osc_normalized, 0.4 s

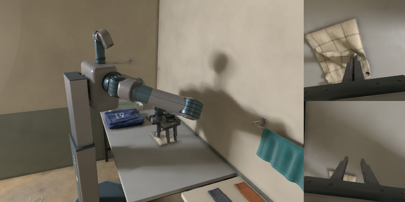R 438 -300 132, 14 -1 -99, -99 10 -14, 44. L 497 -39 21, 0 1 -100, -96 29 0, 3. Base. Camera -331 -1260 900, 49 79 -36, 85 -52 2

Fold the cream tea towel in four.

[0.000, 0.000, 0.000, 0.000, 0.000, 0.000, 0.31, 0.029, 0.009, 0.077, 0.000, 0.001, 0.073, 1.00, 0.000, 0.000, 0.000]
